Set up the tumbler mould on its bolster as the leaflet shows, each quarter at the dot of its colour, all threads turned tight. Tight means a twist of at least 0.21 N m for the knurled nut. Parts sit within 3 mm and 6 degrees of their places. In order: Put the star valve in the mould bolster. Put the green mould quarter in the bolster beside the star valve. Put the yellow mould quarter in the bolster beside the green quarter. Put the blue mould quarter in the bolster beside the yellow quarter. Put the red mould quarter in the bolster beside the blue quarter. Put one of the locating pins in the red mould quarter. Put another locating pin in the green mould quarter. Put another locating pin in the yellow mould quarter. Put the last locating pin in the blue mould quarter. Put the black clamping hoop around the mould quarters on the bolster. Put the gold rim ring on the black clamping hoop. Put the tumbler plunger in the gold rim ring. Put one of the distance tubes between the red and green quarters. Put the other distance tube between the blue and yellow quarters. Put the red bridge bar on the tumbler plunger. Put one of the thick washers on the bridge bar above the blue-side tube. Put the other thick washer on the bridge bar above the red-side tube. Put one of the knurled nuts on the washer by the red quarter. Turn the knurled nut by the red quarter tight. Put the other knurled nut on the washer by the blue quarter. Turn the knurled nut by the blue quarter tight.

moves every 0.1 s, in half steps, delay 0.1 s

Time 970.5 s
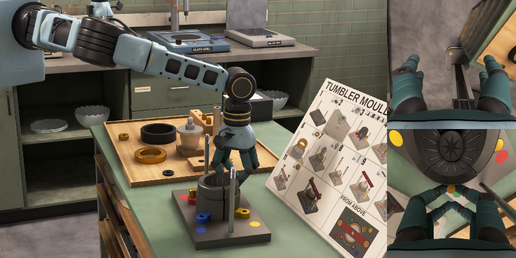C518 R528625538501600498415502552010t518487630i519513630m481506627r481495627e454547533 L426579719500600500567500426112t519566631i519434631m481434631r481566631e355538742

R497512504
R497510504
R496510502
R498508501
hold
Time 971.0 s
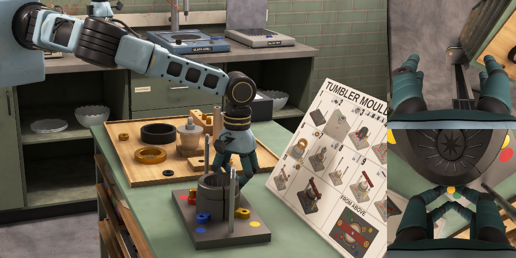C518 R528628538500600498415502552010t518487630i519513630m481506627r481495627e455548534 L427579719500600500567500426112t519566631i519434631m481434631r481566631e355538742

hold
hold
hold
Rt500508497i500488495m500492496r500508496
R496494502t499500500i500499500m500499500r500499500
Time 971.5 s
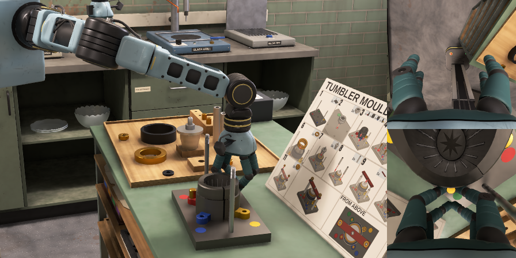C518 R528629538500600498415502552010t518487630i519513630m481506627r481495627e455548534 L427579719500600500567500426112t519566631i519434631m481434631r481566631e355538742

R496474500t500498500i500502500m500502500r500498500
R497446499t500496500i500504500m500504500r500496500
R497404499t501491500i500509500m500512501r500489501e480498485
R496370502t501491500i500510500m500513502r500487502e481494487
R496346502t501494501i500507501m500512503r500487503e484494490
